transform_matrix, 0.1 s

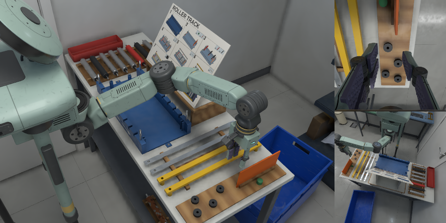R 651 -396 180, -1 1 -100, 0 -100 -1, 38. Base. Camera 63 -889 1076, 38 62 -68, 86 -51 1
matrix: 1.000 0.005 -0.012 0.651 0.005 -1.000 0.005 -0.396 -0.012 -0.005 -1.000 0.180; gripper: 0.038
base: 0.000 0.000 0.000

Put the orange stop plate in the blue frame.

matrix: 1.000 0.005 0.000 0.702 0.005 -1.000 0.005 -0.403 0.000 -0.005 -1.000 0.161; gripper: 0.020
